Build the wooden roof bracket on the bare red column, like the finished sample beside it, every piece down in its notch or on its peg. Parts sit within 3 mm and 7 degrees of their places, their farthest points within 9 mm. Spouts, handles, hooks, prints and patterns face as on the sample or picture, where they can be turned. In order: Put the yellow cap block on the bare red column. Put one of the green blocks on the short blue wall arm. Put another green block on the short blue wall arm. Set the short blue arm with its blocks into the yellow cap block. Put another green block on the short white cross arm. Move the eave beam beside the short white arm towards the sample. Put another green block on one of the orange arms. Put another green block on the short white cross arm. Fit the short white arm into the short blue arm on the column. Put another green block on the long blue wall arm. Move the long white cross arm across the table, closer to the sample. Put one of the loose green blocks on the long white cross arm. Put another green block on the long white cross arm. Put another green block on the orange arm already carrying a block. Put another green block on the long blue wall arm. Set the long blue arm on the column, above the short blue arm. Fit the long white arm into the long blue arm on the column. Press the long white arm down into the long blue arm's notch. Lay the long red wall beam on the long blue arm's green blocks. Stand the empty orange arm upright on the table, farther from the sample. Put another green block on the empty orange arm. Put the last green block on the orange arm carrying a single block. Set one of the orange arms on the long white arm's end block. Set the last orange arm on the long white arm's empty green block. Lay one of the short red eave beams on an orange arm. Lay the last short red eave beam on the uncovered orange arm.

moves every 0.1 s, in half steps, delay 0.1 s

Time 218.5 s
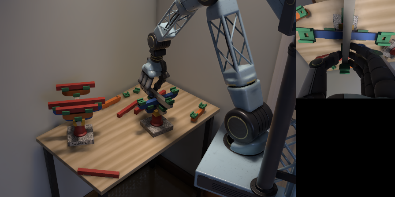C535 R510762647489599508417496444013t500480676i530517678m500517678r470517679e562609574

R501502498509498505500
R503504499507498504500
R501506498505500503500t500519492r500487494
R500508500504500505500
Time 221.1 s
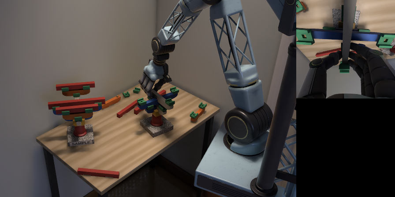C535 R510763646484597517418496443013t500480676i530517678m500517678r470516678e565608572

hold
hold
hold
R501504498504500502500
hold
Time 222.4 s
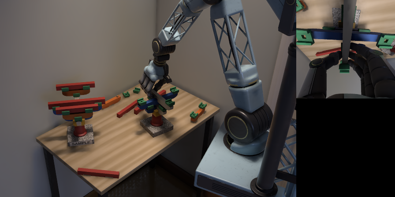C535 R510763646483597518418497443013t500480676i530517678m500517678r470517678e565608572

R500506500
Ri500490497r500485493
hold
R500506500
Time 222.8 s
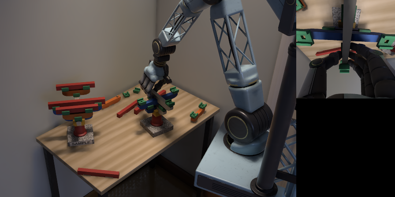C535 R510763646483597519418497443013t500480676i530517678m500517678r470516678e565608572

R499506502
R499506502503500499500
hold
hold
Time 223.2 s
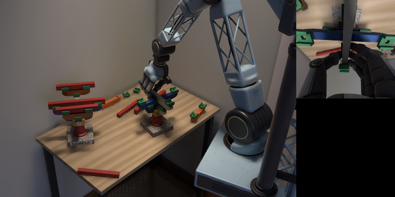C535 R510763646484597519418497443013t500480676i530517678m500517678r470516678e564608572

R500506500
hold
hold
hold
hold
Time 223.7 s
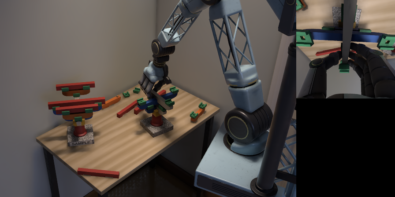C535 R510764646484597520418498443013t500480676i530517678m500517678r470516678e564608572

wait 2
R499504502504500502500
hold
R500506500
hold
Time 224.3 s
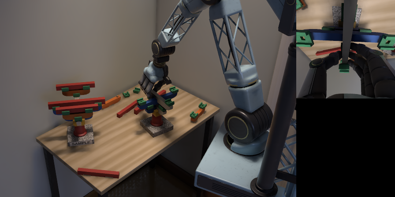C535 R510764646483596520418498443013t500480676i530517678m500517678r470516678e564608572

hold
hold
R500504500
R499504502503500499500
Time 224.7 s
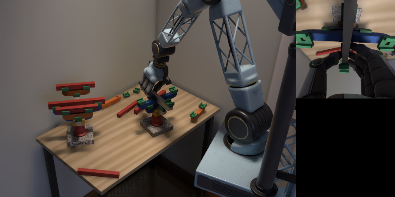C535 R510764646483596521418498443013t500480676i530517678m500517678r470516678e564608572

hold
R500504500
hold
R499504502
hold
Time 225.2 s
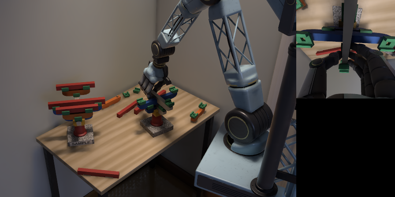C535 R510764646484596521418499443013t500480676i530518678m500517678r470516678e563608571

hold
R500504500
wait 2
R497502501501498498500
R497500501500498496500
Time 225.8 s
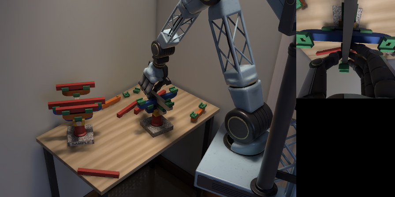C535 R510764646484596521418499443013t500480676i530518678m500517678r470516678e563608571

R497500501500498496500
hold
hold
Rm500489497
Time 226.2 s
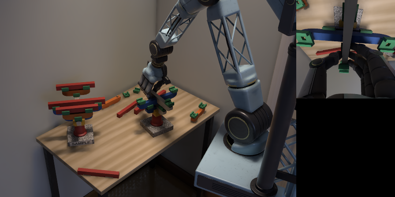C535 R509764647486597521419501442014t500480676i530518678m500517678r470516678e561609571

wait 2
Rt500510496i500494498m500495498r500493497
R499500502t500501500i500499500m500500499r500499500
Rt500499500i500501500m500501500r500501500
hold
Rt500499500i500501500m500501500r500501500
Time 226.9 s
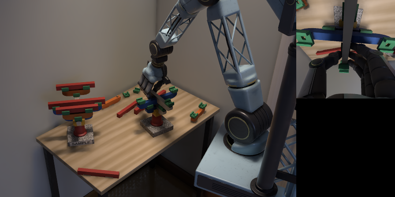C535 R509764647486597521419501442018t500478676i530520679m500518679r470518678e561609571

Ri500501500m500501500
Rt500496500i500505500m500505500r500505500
R500498500t500491499i500508499m500509499r500510499
R500486500t500488499i500510499m500511499r500512499
R500472500t500492500i500508500m500509500r500510500
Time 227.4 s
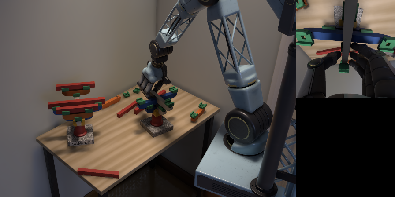C535 R509763647486597521419501442032t500471676i530526678m500526678r470526678e562608570

R501460498499506502500
R502456496496514503500
R502460496493530501500i500501500e499490468
R505472496490546502500
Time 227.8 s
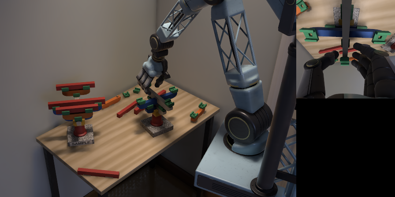C535 R510754646487597520413498451041t500467676i530531678m500531678r470531678e565605565

R501482494489556503500
R505488496488560505500
R505490496487560507500
R504492493489560508500
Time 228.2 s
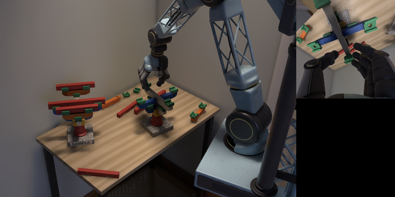C535 R510751645491598516401492493041t500467676i530531678m500531678r470531678e562605561

R506494494491560509500
R506496494493560510500
R506498494493560512500
R504498493495560513500
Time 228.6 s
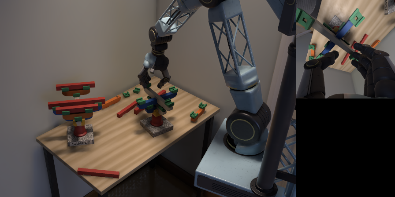C535 R512751644490598514408485537041t500467676i530531678m500531678r470531678e561605559

R506498494496560512500
R506502494496558512500
R504506493499552511500
R505510496500544509500
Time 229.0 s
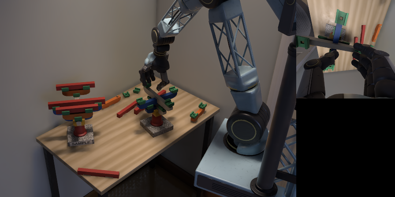C535 R513751642488598517434479572041t500467676i530531678m500531678r470531678e561604556

R502516496501530507500
R501522498501516503500
R501516498
R500510500
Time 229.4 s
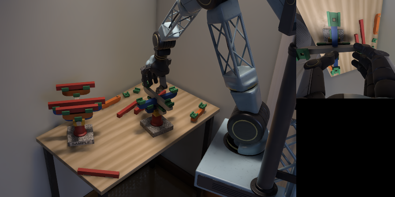C535 R513754642488597519446478581041t500467676i530531678m500531678r470531678e559605556

hold
hold
hold
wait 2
R499510502e487504502
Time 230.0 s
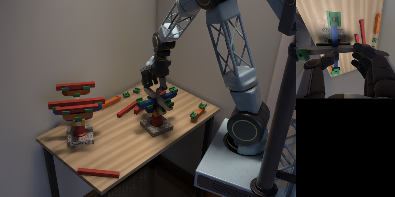C535 R513755642488597519446477581041t500467676i530531678m500531678r470531678e558605556

R499518502
R500520500
R501514498500502500500
R502512496
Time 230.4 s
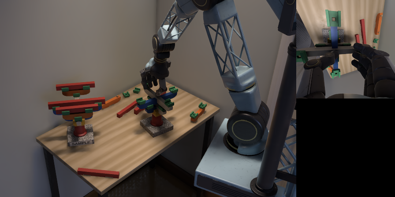C535 R513758642488597519446478581040t500468676i530531678m500531678r470531678e556606557

R501514498
R501514498t500497501
R501512498
R501510498t500496501
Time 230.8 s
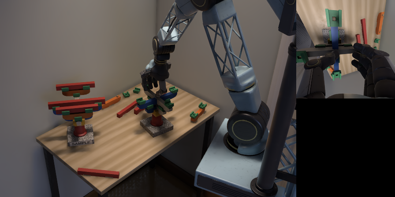C535 R513760642488598519446478581039t500469675i530531678m500531678r470531678e555607558

hold
Rt500495501
hold
Rt500494502
Rt500493502
hold
Rt500493502
Rt500492502
R500500500
R500492500
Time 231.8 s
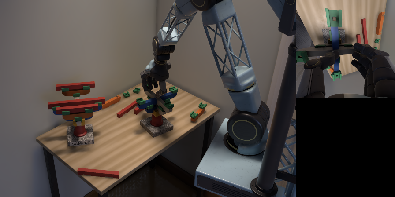C535 R513760642488598518446478582039t500468675i530531678m500531678r470531678e555607558

R505482496496500498500t500493502
R507474490493500496500t500498501
R505476491491500495500t500503499
R504482493493500496500t500505499
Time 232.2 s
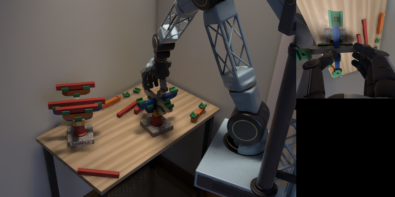C535 R514756640490598515446482582046t500461677i530531678m500531678r470531678e557606556

hold
R503496499
hold
hold
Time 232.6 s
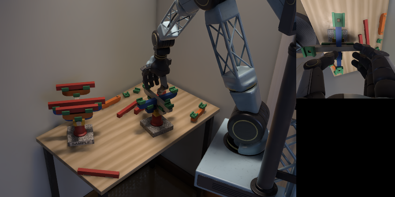C535 R514754640491599513446484582042t500466676i530531678m500531678r470531678e557605556

R500498500t500499500i500502500m500502500r500502500
R500494500t500496500i500505500m500505500r500505500
R500486500t500492500i500508500m500509500r500508500
R500480500498500499500t500489500i500510500m500511500r500510500
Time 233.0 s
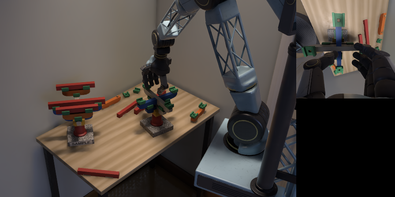C535 R514753640491599513446484583049t500463676i530535678m500535678r470535678e558605555

R501478498496500498500t500488500i500512500m500512500r500511500
R503480495496500495500t500488500i500512500m500512500r500512500
R505486491492500494500t500487500i500512500m500512500r500512500
R506494489488500493500t500487500i500512500m500512500r500512500
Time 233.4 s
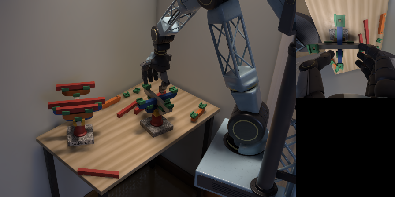C535 R515748638494599509445489583076t500450676i530549678m500549678r470549678e559604554

R507502490486500493500t500487500i500512500m500511500r500512500
R506508492489500492500t500487500i500512500m500511500r500512500
R504516493494500494500t500487500i500512500m500512500r500512500
R500520496496500498500t500488500i500512500m500512500r500512500
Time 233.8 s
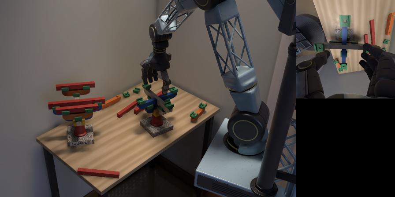C535 R516750636499600502445498584104t500435677i530563679m500563679r470563678e556606556

R501518498t500487499i500512499m500512499r500512499
R500514500t500488499i500511499m500511499r500512499
R500510500t500491500i500511500m500511500r500512500
R500506500t500491500i500509500m500509500r500509500
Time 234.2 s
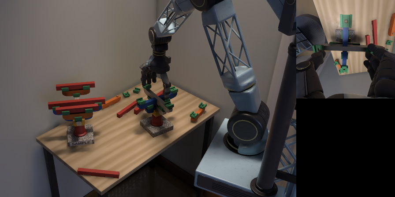C535 R516753636499600501445499584132t500422676i530577678m500577678r470578678e554607557

R502504501t500493500
Rt500494500
Rt500497500m500501500
hold
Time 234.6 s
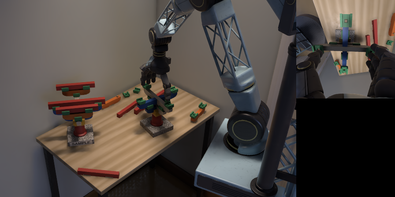C535 R517754636499600501445499584145t500415676i530583678m500583678r470583678e554607558

hold
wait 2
R501506498
R502510496
R501512498
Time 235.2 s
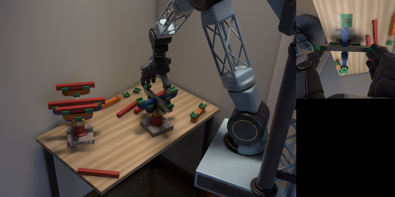C535 R517755636499600501445499584146t500414676i530583678m500583678r470583678e554607558

R501510498
R501510498
R501508498
R501508498
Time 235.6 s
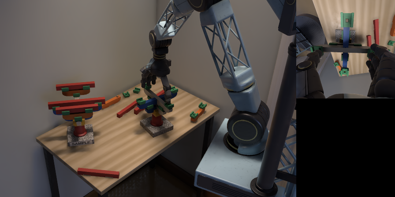C535 R517757636499600501445499584145t500415676i530583678m500583678r470583678e553608559

R499510497
hold
hold
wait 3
R500500500t500501499
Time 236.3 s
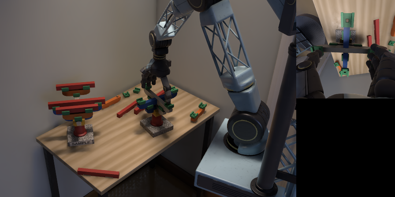C535 R517757636499600501445499584145t500414676i530583678m500583678r470583678e553608559

R499490502
R499476502
R500464500
R502458501t500499500
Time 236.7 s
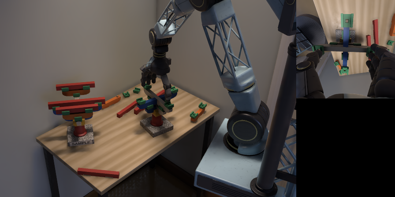C535 R517752636499600501445499584144t500416675i530583678m500583678r470583678e555606557

R500460500t500499501
R500466500
R500476500
R500488500
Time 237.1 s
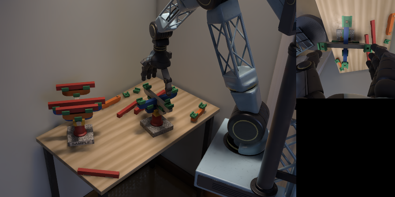C535 R517745636499600501445498584146t500414676i530583678m500583678r470583678e560604554

hold
R500500500
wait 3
R499490502t500503500i500496500m500496500r500496500
R497484505t500507500i500493500m500493500r500493500
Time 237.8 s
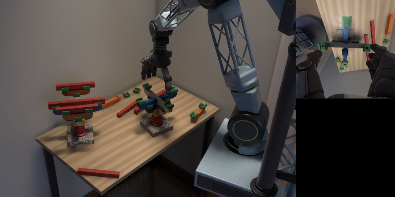C535 R517745636499600501445499584145t500415676i530583678m500583678r470583678e560604554

R496486520500498500500t500510500i500490500m500490500r500490500
R493496539499496502500t500510500i500490500m500490500r500489500e476512519
R487510563498490504500t500508500i500489500m500489500r500489500
R485524580499486506500t500506499i500489500m500489500r500489500
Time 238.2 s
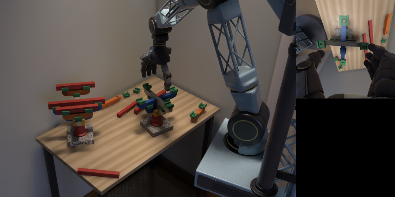C535 R516742642498600500443499582124t500425676i530571678m500572678r470571678e556606558

R483536593498484508500t500506499i500489500m500489500r500489500
R482542594497484510500t500507499i500489500m500489500r500488500
R480548593499484511500t500508500i500488500m500488500r500488500
R483552593500484509500t500509500i500488500m500488500r500488500
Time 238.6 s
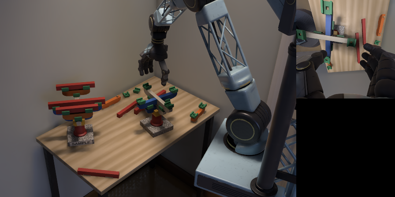C535 R512750661493600498434497575103t500432676i530558678m500558678r470557678e547616576

R484558586500484509500t500510500i500488500m500488500r500488500
R483568579500486509500t500510500i500488500m500488500r500488500
R487578568500488509500t500510500i500488500m500488500r500488500
R490588553499490506500t500510500i500488500m500488500r500488500
